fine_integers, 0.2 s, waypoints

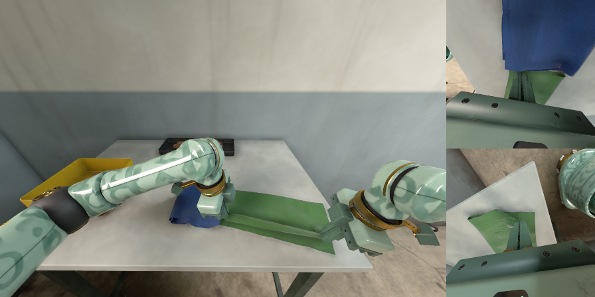R 427 -256 868, 19 17 -97, -96 22 -15, 1. L 488 -4 868, 9 -23 -97, 97 -22 14, 2. Base. Head 0 32. Camera 227 0 1241, 85 0 -52, 0 -100 0
42655,-25557,86823,-18210,22434,188,125,48833,-392,86781,22840,17930,-1069,185,0,0,0,-2,5513

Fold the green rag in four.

42112,-25423,86865,-18187,22420,235,0,48818,-397,86757,22849,17926,-1061,448,-9,18,2,-23,5509
